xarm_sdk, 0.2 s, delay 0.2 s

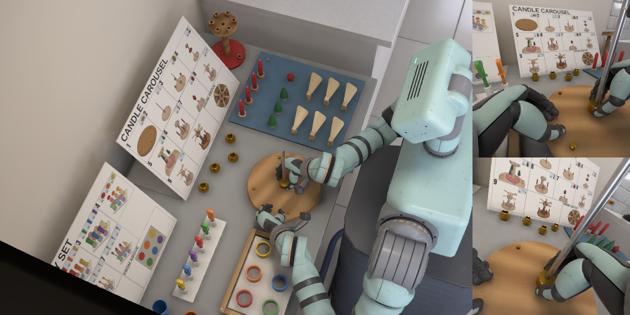R 363 -9 841, 22 28 -93, 78 -63 -1, 23, tips 12 21 105, 18 56 105, 4 56 105. L 359 78 839, 0 -70 -72, -100 0 -1, 16, tips 13 -25 105, 18 -54 105, 4 -54 106. Base. Camera 105 700 2453, 23 -41 -89, -93 -35 -8
right.set_servo_cartesian([362.9, -9.2, 840.8, -179.6, -20.9, 50.8])
right.set_gripper_position(239)
right.move_thumb(12.4, 20.7, 105.2)
right.move_index(18.2, 56.0, 105.3)
right.move_middle(3.6, 55.8, 105.3)
left.set_servo_cartesian([359.4, 78.4, 839.3, -179.4, -44.2, -90.6])
left.set_gripper_position(174)
left.move_thumb(12.7, -24.8, 104.8)
left.move_index(17.7, -53.6, 105.3)
left.move_middle(3.7, -54.2, 105.6)
base.move(0.0, 0.0, 0.0)

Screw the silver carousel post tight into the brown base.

right.set_servo_cartesian([363.3, -8.5, 840.1, -179.4, -20.9, 89.7])
right.set_gripper_position(321)
right.move_thumb(12.6, 16.1, 105.1)
right.move_index(18.1, 60.1, 105.3)
right.move_middle(3.6, 60.5, 105.3)
left.set_servo_cartesian([359.5, 77.7, 834.6, -180.1, -44.0, -90.0])
left.set_gripper_position(207)
left.move_thumb(12.8, -24.8, 104.8)
left.move_index(17.7, -53.1, 105.8)
left.move_middle(2.6, -59.5, 107.8)
base.move(0.1, 0.0, 0.0)
